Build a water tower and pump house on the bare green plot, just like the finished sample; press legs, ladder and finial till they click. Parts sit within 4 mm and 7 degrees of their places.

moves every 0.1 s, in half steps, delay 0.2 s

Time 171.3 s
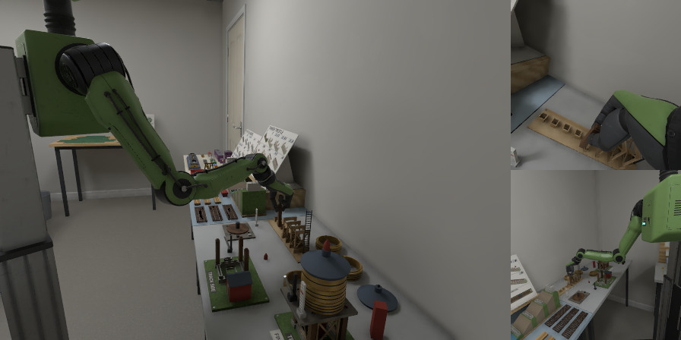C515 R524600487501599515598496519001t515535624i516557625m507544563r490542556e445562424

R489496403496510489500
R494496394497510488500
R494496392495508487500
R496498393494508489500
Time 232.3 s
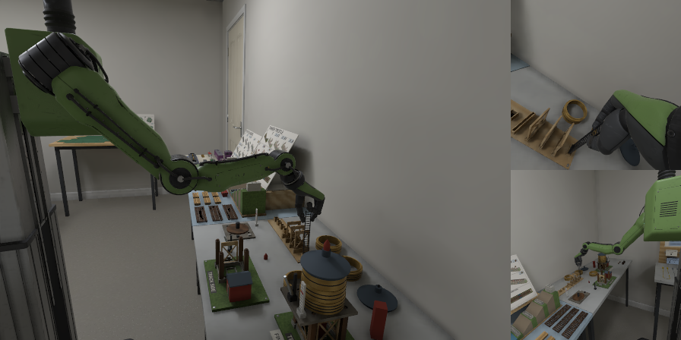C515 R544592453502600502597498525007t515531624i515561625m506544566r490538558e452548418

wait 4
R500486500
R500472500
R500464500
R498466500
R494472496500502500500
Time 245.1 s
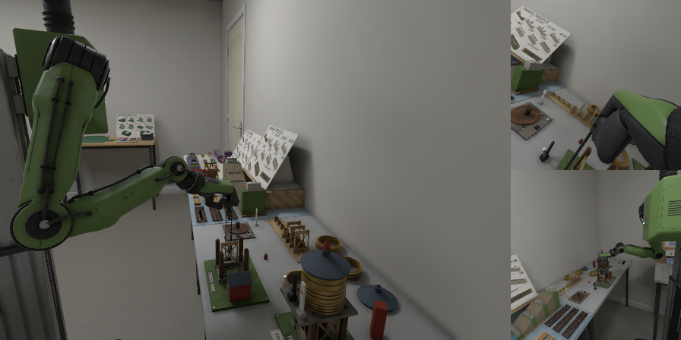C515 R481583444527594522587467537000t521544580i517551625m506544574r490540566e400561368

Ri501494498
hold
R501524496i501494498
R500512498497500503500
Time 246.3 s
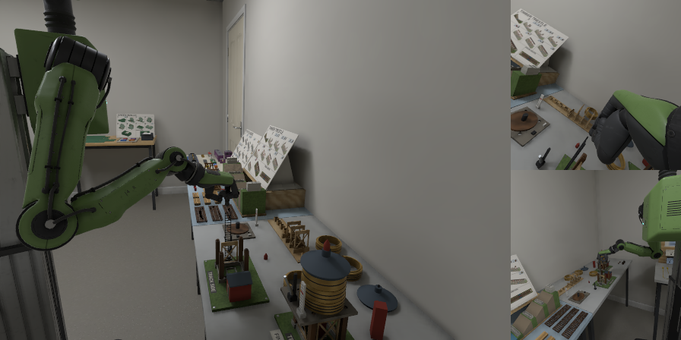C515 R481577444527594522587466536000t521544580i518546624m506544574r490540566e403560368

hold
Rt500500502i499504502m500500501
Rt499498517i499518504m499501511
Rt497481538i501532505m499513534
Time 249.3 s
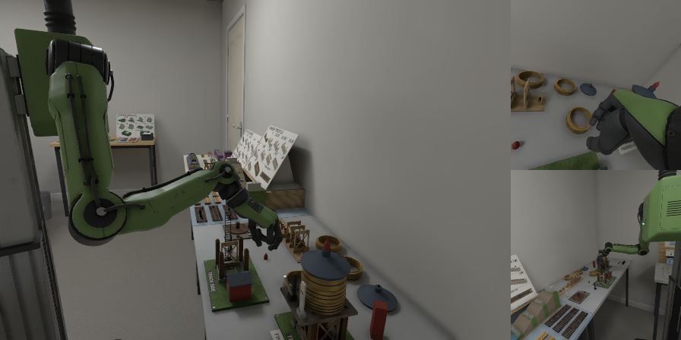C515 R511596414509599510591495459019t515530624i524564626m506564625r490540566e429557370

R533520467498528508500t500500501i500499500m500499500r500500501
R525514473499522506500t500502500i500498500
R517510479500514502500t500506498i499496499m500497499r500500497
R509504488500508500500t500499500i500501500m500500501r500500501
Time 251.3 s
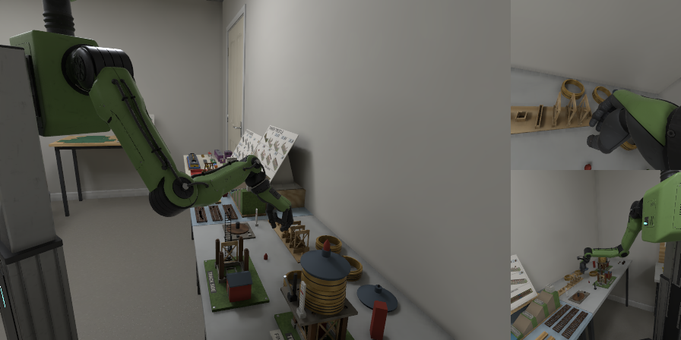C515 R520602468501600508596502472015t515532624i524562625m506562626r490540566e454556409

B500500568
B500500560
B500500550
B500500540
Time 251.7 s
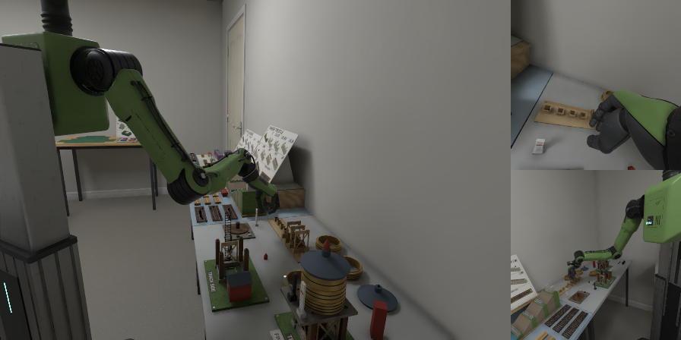C515 R510602499499600508600502492015t515532624i524562625m506562626r490540566e457556427

R500498497500502500500 B500500527
B500500514
R500500497
hold
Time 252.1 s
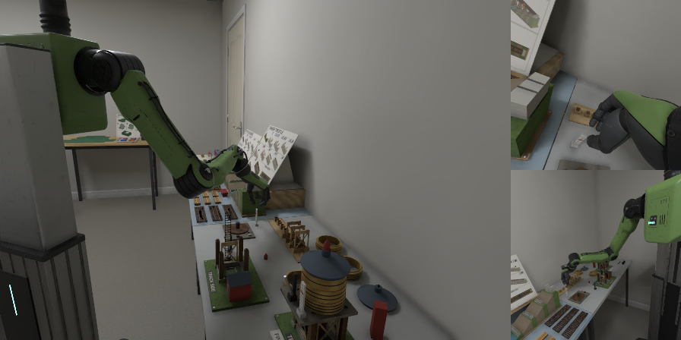C515 R504602511498600508600502500015t515532624i524562625m506562626r490540566e458556435

hold
hold
hold
R508498494498508501500
R515498486498516501500
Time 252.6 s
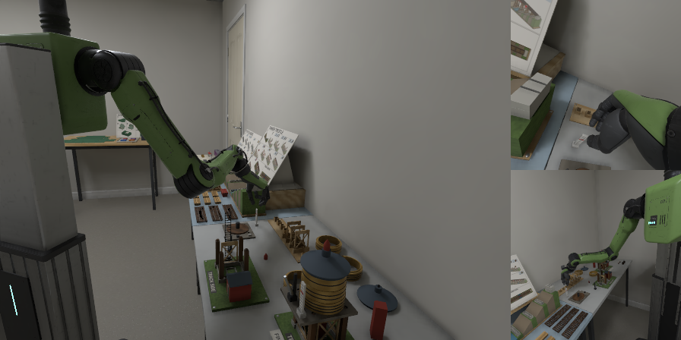C515 R504602511498600508600502500015t515532624i524562625m506562626r490540566e458556435

R523498480498524501500
R529498475496530501500
R534496472496534501500
R534496472496536501500
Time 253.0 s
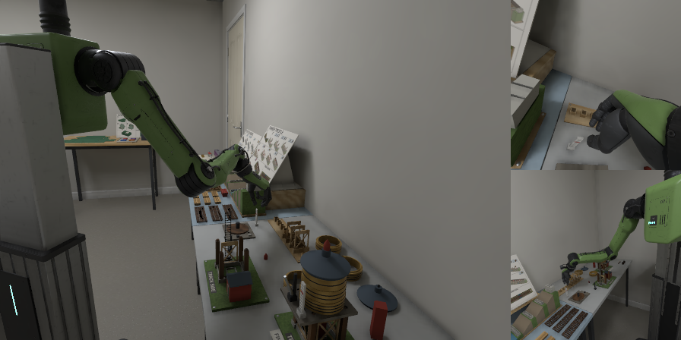C515 R508602507499600507599502483015t515532624i524562625m506562626r490540566e460555437

R534496469496538501500
R534496469494538499500
R534496469494536499500
R533496470496536498500
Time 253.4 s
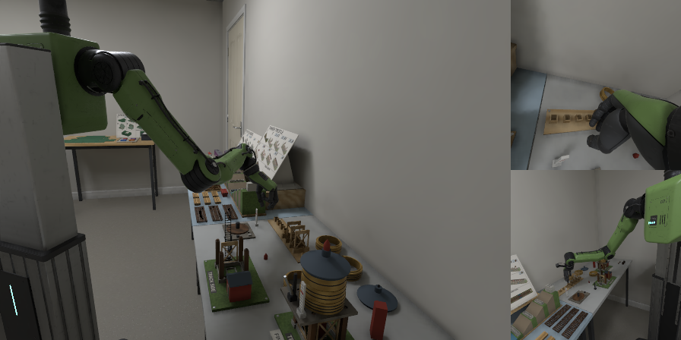C515 R515601502500600504592502460015t515532624i524562625m506562626r490540566e463553441

R533496470496536498500
R534496469496538498500
R533496467496538498500
R531496469496536498500
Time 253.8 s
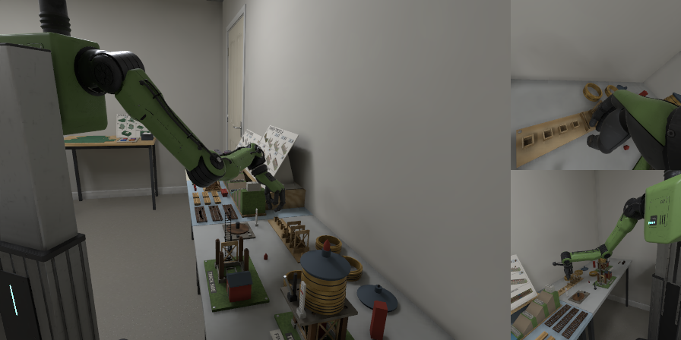C515 R523601494501600501575500434015t515532624i524562625m506562626r490540566e466550446

R531496469498536497500
R533496467496536495500
R531498464496536495500
R529500465498536494500
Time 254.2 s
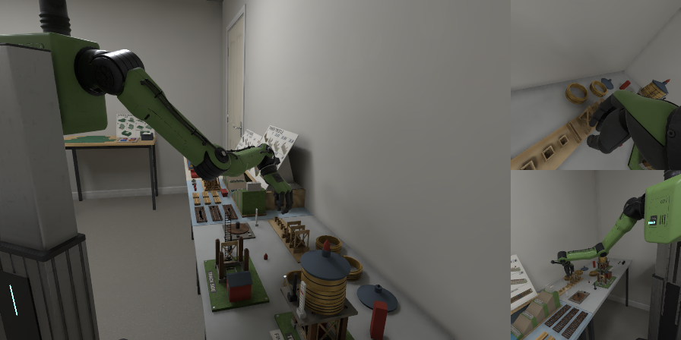C515 R529600489503600498557497418015t515532624i524562625m506562626r490540566e469546451

R526504468499534496500
R521506471501530494500
R515508476501522494500
R510506483500516497500
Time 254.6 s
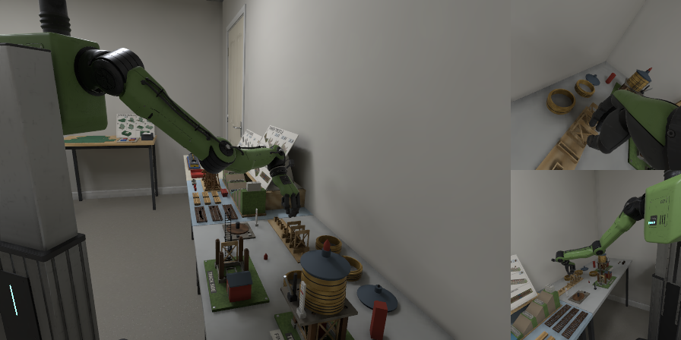C515 R535601482505600496535495406015t515532624i524562625m506562626r490540566e472542456

R506504491500508497500
hold
hold
hold
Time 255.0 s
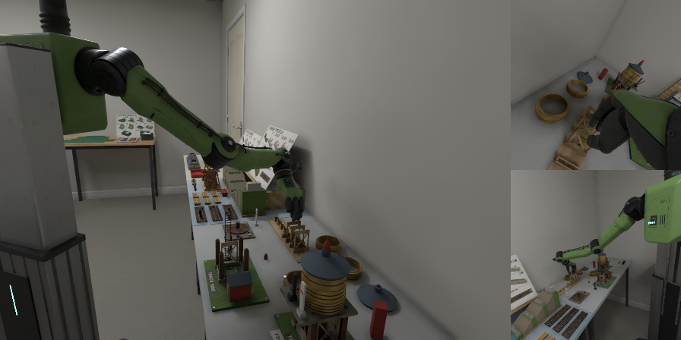C515 R538602479507600496525494403015t515532624i524562625m506562626r490540566e473541457

hold
R501502502501500504500
R503506500500498507500
R501512502501498504500
R500518500503498500500
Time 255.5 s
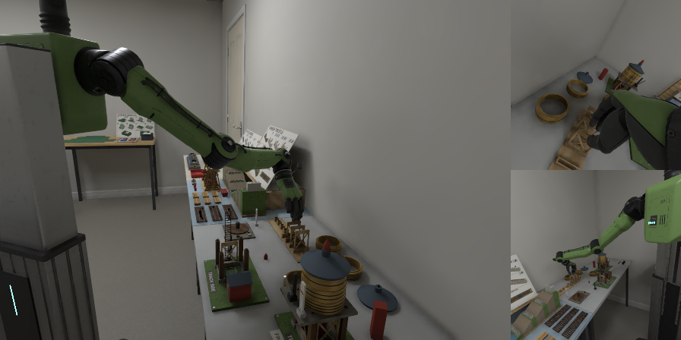C515 R538602479506600496525495403015t515532624i524562625m506562626r490540566e473540459

R500520500503500498500
R500520500503500498500
R497512500
hold
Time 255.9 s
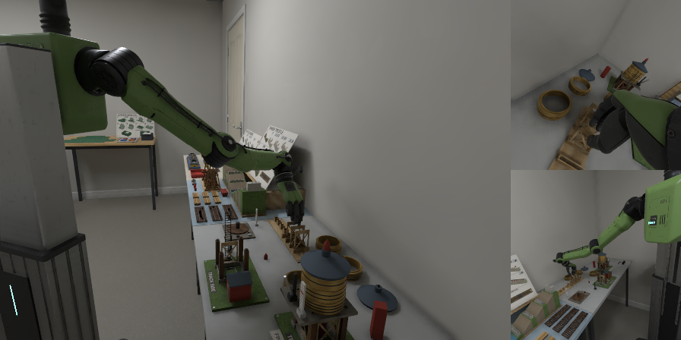C515 R538607479505600498526497404015t515532624i524562625m506562626r490540566e473540459

hold
R500500500
Rt500504500i500497500m500496500
Rt500505500i500496500m500495500
Rt500505500i500495500m500495500
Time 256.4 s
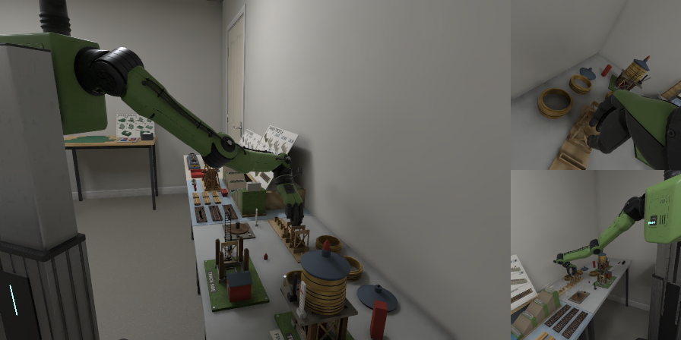C515 R538607479506600498526497404014t515532624i524562625m506561625r490540566e472540459

Rt500504500i500495500m500495500
Rt500504500i500495500m500495500
Rt500504500i500495500m500495500
Rt500501500m500498499
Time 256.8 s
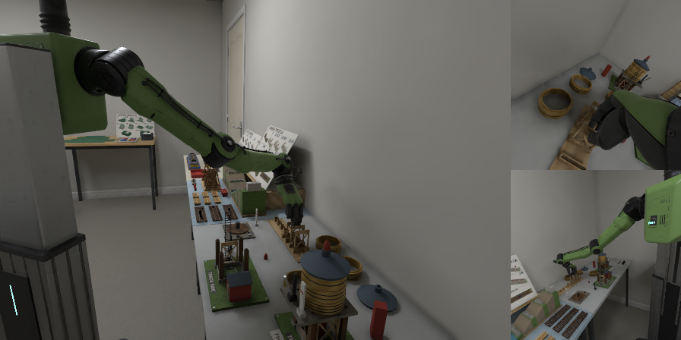C515 R538607479506600498526497404002t515538625i524555625m506555626r490540566e472540459

Rt500505498i499499499m500497498
Rt501510496i499498498m500496497r500500497
Rt501512495i499497498m499495497
Rt501511496r500500497
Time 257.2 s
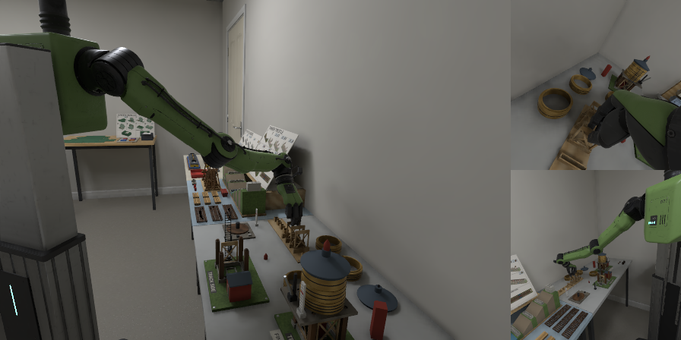C515 R538607479506600498526497404000t515538624i524554625m507554626r490541565e472540459

Rt501510497i499496499r500500497
hold
Rr500500497
hold
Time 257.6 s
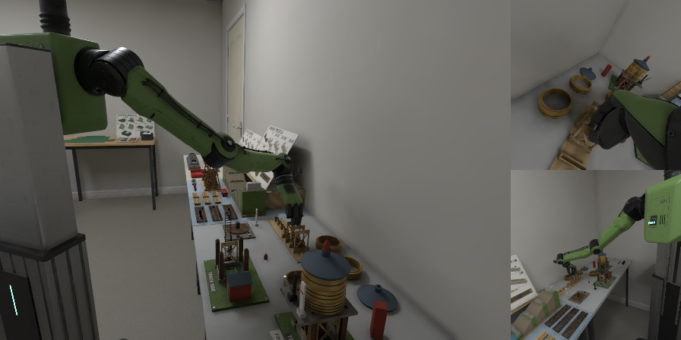C515 R538607479506600498526497404000t515539624i524554625m506554625r490541561e472540459

Rr500501497
Rr500498499
Rr500498499
hold
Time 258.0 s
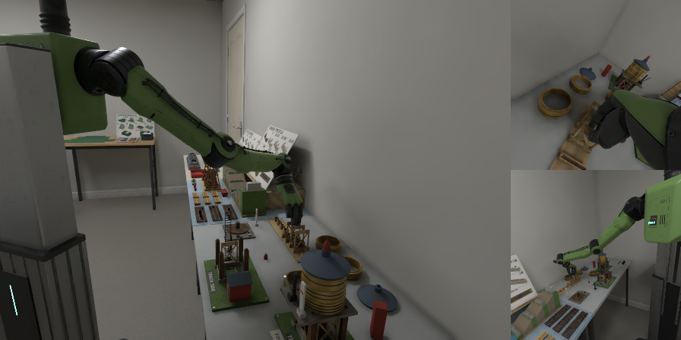C515 R538607479506600498526497404000t515539624i523554625m506554625r490541558e472540459

Rr500499500
Rr500499501
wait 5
R498488501499500498500
R500474503497500500500
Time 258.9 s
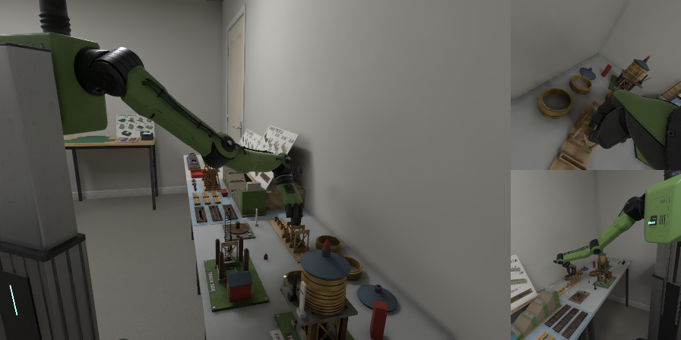C515 R538607479506600498526497404000t515539624i523554625m506554625r490538559e472540459

R501468502
R501468502496500501500
R501472502496498501500
R503478500497494500500
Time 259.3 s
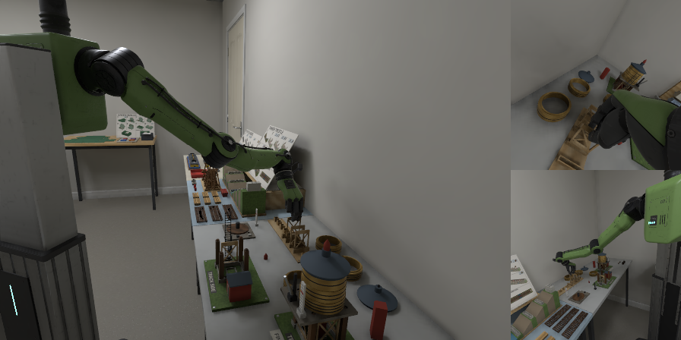C515 R538601479506600496527494404000t515539624i523554625m506554625r490538559e473540458

R504482502497486500500
R505484504499478498500
R508482504498472497500
R508480504496468495500
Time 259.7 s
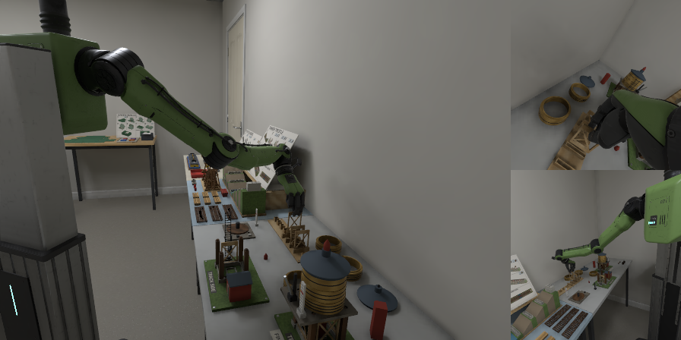C515 R539597480507600495538493408000t515539624i523554625m506554625r490538559e474540454

R508476504497464492500
R505478504497464492500
R502478503496466491500
R501478504497466490500
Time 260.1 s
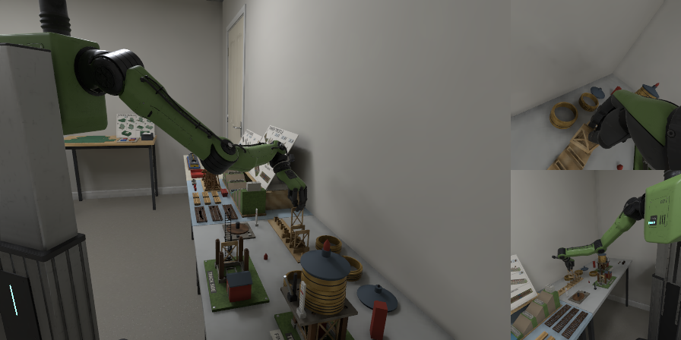C515 R541593480513599495557488419000t515539624i523554625m506554625r490538559e474542445

R501478504496466488500
R500478503496466488500
R498480501498468487500
R499480498498468487500
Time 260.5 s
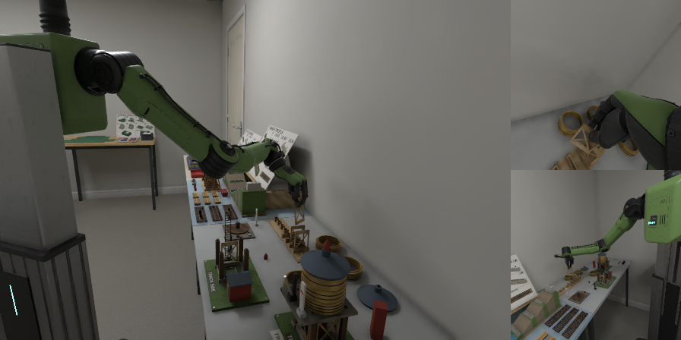C515 R541588481522598496575481436000t515539624i523554625m506554625r490538559e475541434

R499484496496470488500
R500490493496474491500
R500494493497480492500
R500496493496486495500
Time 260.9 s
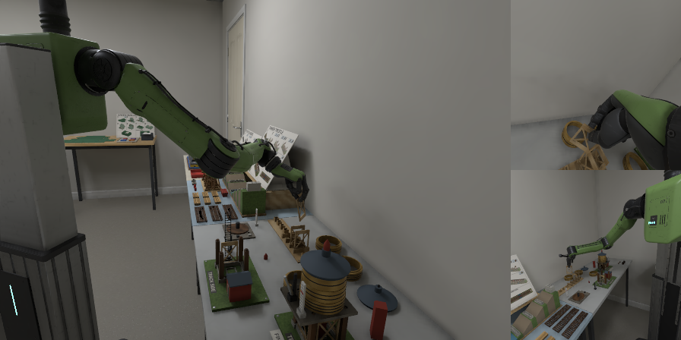C515 R541584480532595500585471456000t515539624i523554625m506554625r490538559e476537423

R499498496498492497500
hold
hold
hold
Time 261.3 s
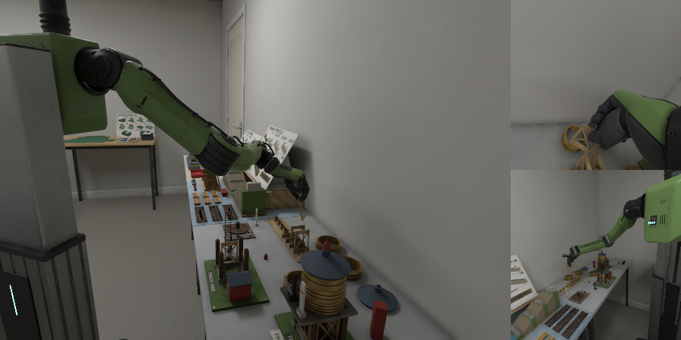C515 R541584479534594500587469461000t515539624i523554625m506554625r490538559e477534420

hold
R500500500 B500500496
B500500485
B500500468
R500500497 B500500451
B500500439
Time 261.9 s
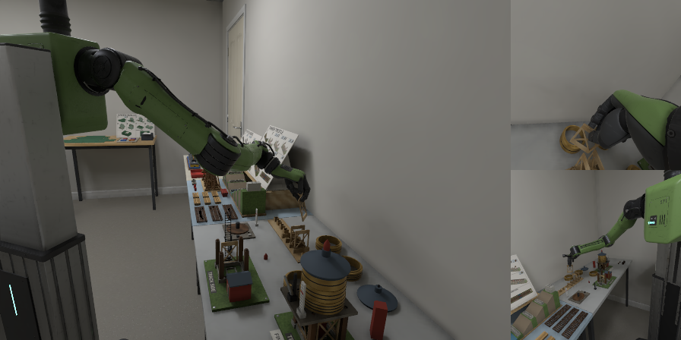C515 R543584475533594499586469459000t515539624i523554625m506554625r490538559e476535415

R500500494 B500500432
B500500430
B500500432
B500500439
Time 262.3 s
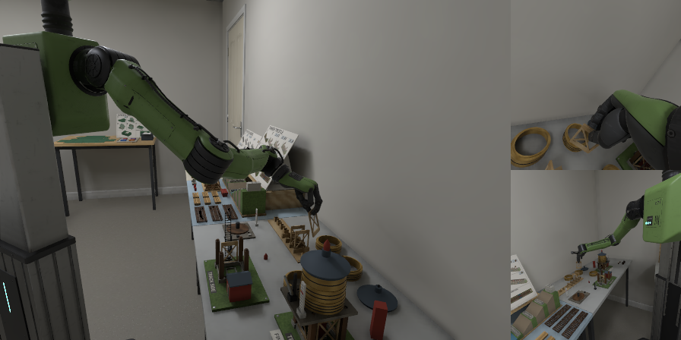C515 R547584441533594493577469444000t515539624i523554625m506554625r490538559e470534394

B500500450
R499500502 B500500465
R500500504 B500500482
R500498504
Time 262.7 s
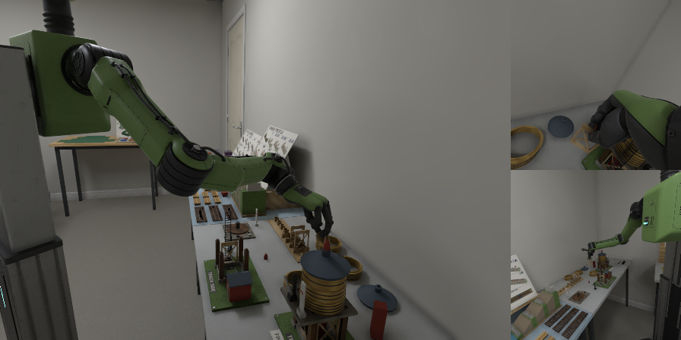C515 R545584410531594488566469432000t515539624i523554625m506554625r490538559e463534378

R500498504
hold
hold
hold
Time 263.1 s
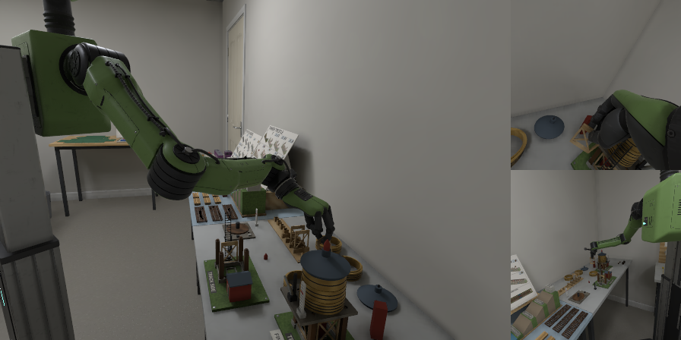C515 R545584407531594487565469430000t515539624i523554625m506554625r490538559e462535377

R489504507499492502500
R478508515499484502500
R466514519498476503500
R456516523498470503500
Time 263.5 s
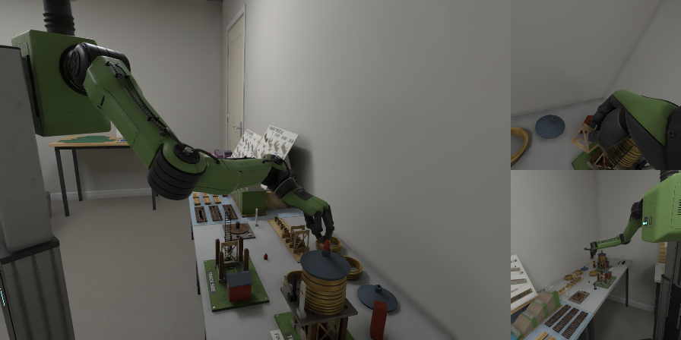C515 R542585409531594488569469434000t515539624i523554625m506554625r490538559e461534376

R450518526499466506500
R448518530499466506500
R450520531499466509500
R451520529499464509500
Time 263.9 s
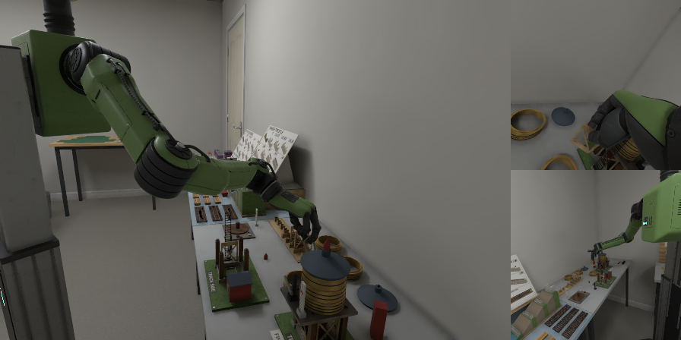C515 R534588414530595493582471450000t515539624i523554625m506554625r490538559e458530368

R449520528501464510500
R449518528501464510500
R451518529501464510500
R452518528500466512500
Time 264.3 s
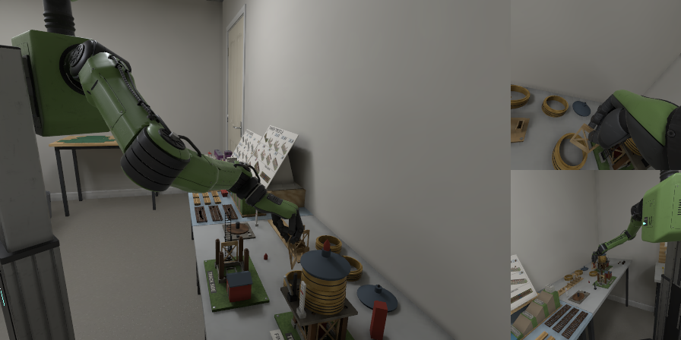C515 R523592420525597500593476473000t515539624i523554625m506554625r490538559e457523363

R452520528500466512500
R452520528500464512500
R452518528501464510500
R451518525501466510500
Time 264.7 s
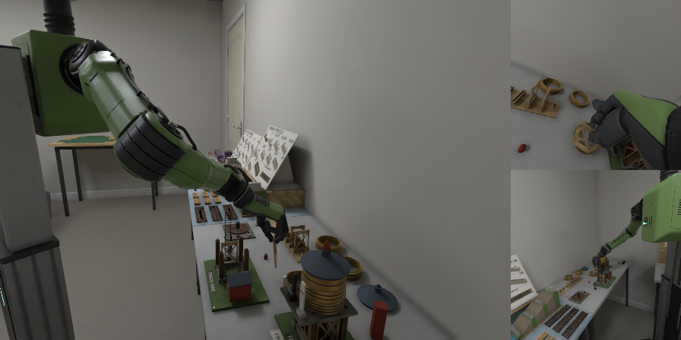C515 R513595426517598506599483498000t515539624i523554625m506554625r490538559e457519360

R455516522502468508500
R460514521502472508500
R469510517501478505500
R478508510501484503500
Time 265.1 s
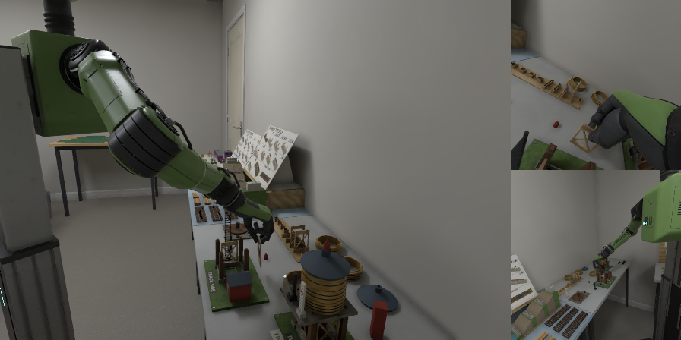C515 R503599431508599510597490523000t515539624i523554625m506554625r490538559e455518358

R488504505
hold
hold
hold
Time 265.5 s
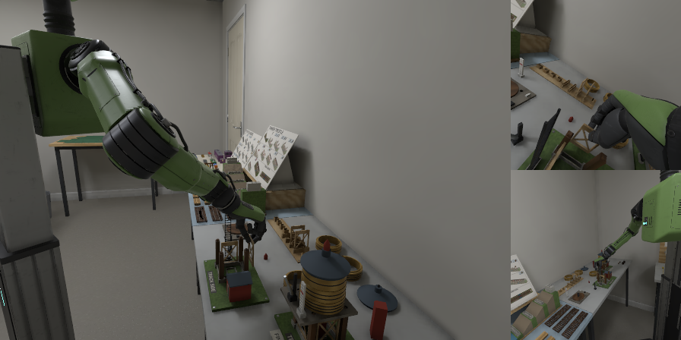C515 R499600433505599511594491532000t515539624i523554625m506554625r490538559e454519358

R489500498499500502500
R480500495498502503500
R475502495498502503500
R480504495498502503500
R486508496
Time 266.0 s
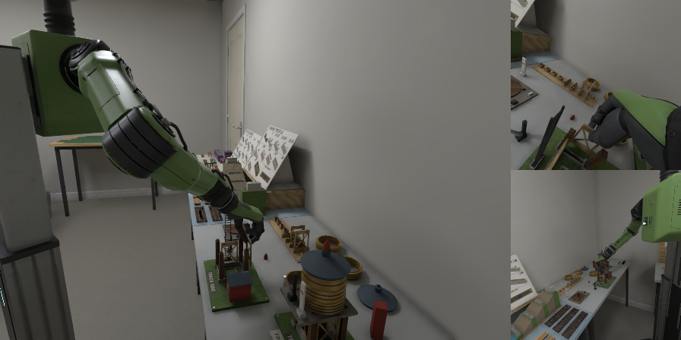C515 R496600433504599510595493531000t515539624i523554625m506554625r490538559e454518357

R494512499
R500514500
R500512500
R500510500
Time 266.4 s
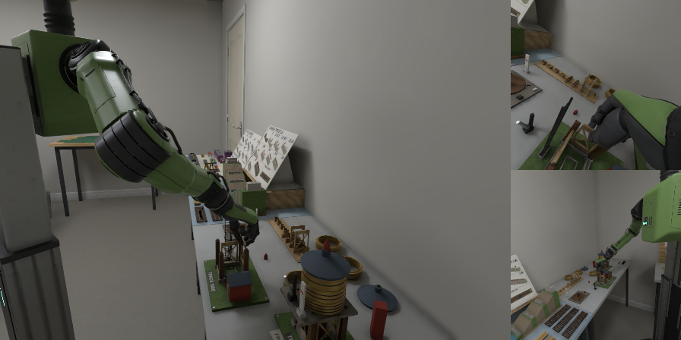C515 R494603432503600509595494530000t515539624i523554625m506554625r490538559e450522357

R500508500
R500506500
hold
hold
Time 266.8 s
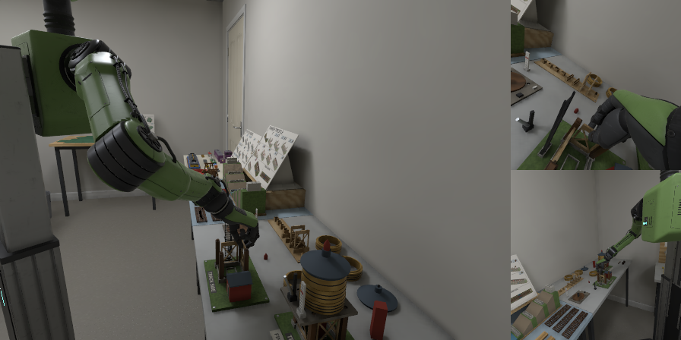C515 R494605432503600509595494530000t515539624i523554625m506554625r490538559e448524357

hold
R499504502
R499508502
R500510500500500500500
R500508500
